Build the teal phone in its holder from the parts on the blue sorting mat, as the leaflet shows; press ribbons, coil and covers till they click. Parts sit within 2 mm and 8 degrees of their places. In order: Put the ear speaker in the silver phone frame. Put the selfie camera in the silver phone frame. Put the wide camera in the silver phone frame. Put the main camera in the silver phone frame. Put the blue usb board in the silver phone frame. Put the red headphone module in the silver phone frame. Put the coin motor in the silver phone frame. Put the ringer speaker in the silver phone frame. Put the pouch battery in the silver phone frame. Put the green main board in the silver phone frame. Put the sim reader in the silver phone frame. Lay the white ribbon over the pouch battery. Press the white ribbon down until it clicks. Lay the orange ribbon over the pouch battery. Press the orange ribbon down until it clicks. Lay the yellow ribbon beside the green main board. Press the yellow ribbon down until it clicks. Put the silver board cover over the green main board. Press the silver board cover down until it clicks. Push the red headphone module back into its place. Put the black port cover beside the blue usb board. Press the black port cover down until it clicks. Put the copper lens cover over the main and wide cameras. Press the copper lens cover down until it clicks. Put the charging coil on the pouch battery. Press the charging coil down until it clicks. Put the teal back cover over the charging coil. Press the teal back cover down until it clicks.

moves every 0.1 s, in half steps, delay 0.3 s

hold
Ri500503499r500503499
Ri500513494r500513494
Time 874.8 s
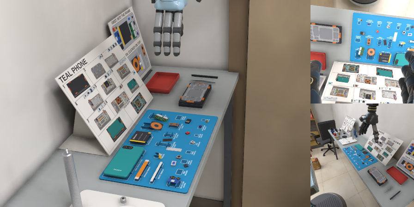C528 R503609573500600500472500404152t500408676i530590678m500590678r470590678e607495554

Ri500520490r500520490
Ri500528483r500528483
Ri500521485r500521485
Ri500511491r500511491
Ri500505496r500505496
hold
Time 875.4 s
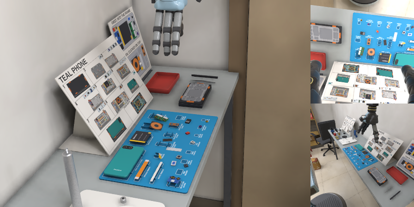C528 R503609573500600500472500404152t500407676i530616665m500590678r470616665e607495554

Ri500505496r500505496
Ri500505496r500505496
hold
hold
R501502498
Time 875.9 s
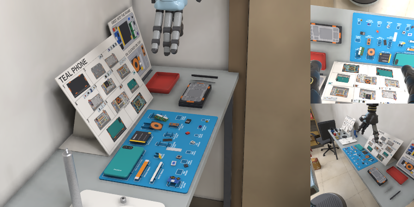C528 R503609573500600500472500404152t500407676i530622660m500590678r470622660e607495554

R501504498
R502504496
R502504496e495500493
R503506495499500497500e494500490
R501506494e492502489
R500508496e493502492
R503506495e495500491
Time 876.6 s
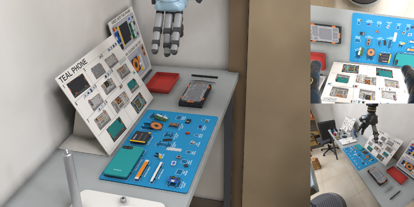C528 R503610573500600500472500404152t500407676i530623659m500590678r470623659e607495553

R503508493501500498500e494500490
R503508493499500497500e494500490
R502510492e492502489
R502508492e493500488
R503508490501500498500e493500486
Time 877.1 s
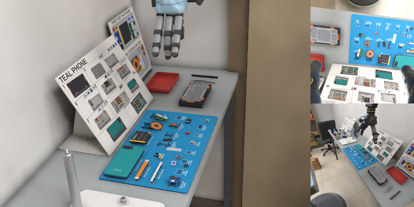C528 R503612571501600500472500404152t500407676i530623659m500590678r470623659e606495551

R503508493e493500486
R503510493e493502486
R504508491498500499500e494502484
R503508490499500497500e493502483
R503508490e493500481
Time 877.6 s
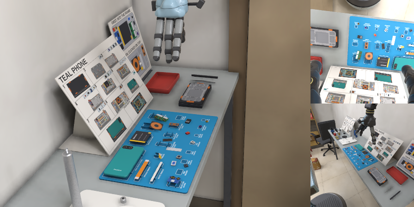C528 R504614569503600499472500404152t500407676i530623659m500590678r470623659e604496548

R503508490e493500481
R505506489e496500480
R504506491e496500480
R504506491501502498500e496500480
R504506491e496500480
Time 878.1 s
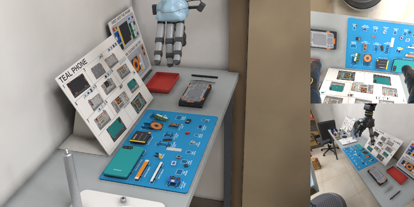C528 R505616567504600499472500404152t500407676i530623659m500590678r470623659e602496543

R503504490e499500479
R503502490e499500479
R503502490e500500478
R504502491e501500479
R504502491502500501500e501500479
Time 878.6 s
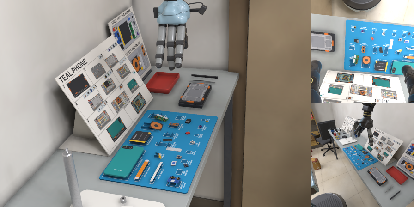C528 R506618564505600499471500404152t500407676i530623659m500590678r470623659e601496539

R504500491e503500479
R503500490e501500479
R503500490e501500480
R504498491500502500500e502498481
R504498491e505498480
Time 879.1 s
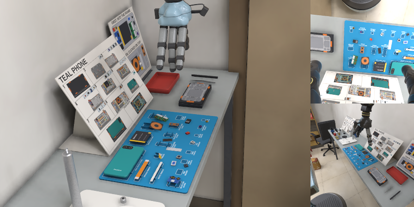C528 R506618562505600499471501404152t500407676i530623659m500590678r470623659e601496533

R503498493501500503500e505500480
R501498494e505500480
R502496492e506500483
R502496492499502502500e505500485
R503496493e505500485
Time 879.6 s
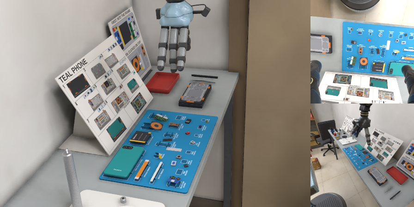C528 R507618560504600499471501404152t500407676i530623659m500590678r470623659e602496528

R503496495e505498485
R503496495502500501500e505498485
R501496494e506498487
R503496495501500503500e506500487
R502496496e505500489
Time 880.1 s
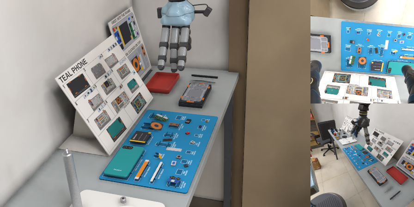C528 R508617558502600499470500405152t500407676i530623659m500590678r470623659e603496525

R502496496e505500489
R500496496e504500491
R500496496e504500491
R501496498e503500493
R501498498499500502500e505498494
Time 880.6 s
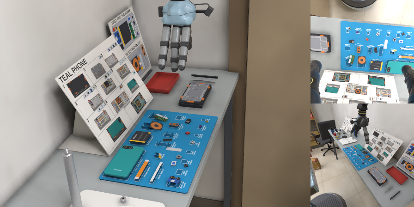C528 R508616557501600500470500405152t500407676i530623659m500590678r470623659e605496522

R501498498
hold
hold
hold
hold
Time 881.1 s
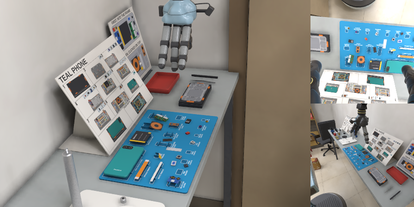C528 R508616556500600500470500405152t500407676i530623659m500590678r470623659e605496520

hold
R501502498
R503504499501502498500
R504508500e492504489
R506510501500502496500e487506485
R508514502498502495500e484508483
R508516502498502495500e482508482
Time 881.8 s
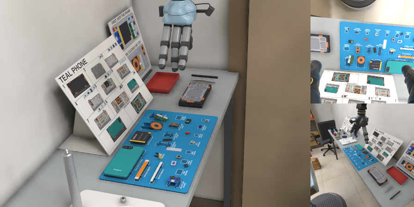C528 R508616556501600500469500405152t500407676i530623659m500590678r470623659e605496520

R511518501499502493500e479510479
R513520500499502493500e476512475
R513522500497502492500e474516472
R514522502498504490500e471518468
R515522501498504490500e470520466
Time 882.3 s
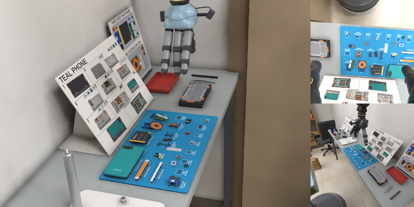C528 R511620556506600499468501405152t500407676i530623659m500590678r470623659e601497516

R516524499498504490500e469522463
R518522500498504490500e469524458
R516522499498504490500e466526455
R514520498500504491500e468530451
R514518498499506493500e469532450
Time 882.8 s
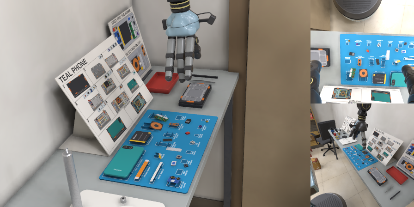C528 R515626555513599496465501406152t500407676i530623659m500590678r470623659e594502508

R515516496499506493500e470534448
R513514495498506495500e470536446
R512512494498504495500e471540444
R509508495e472542442
R507506495499504497500e475544441
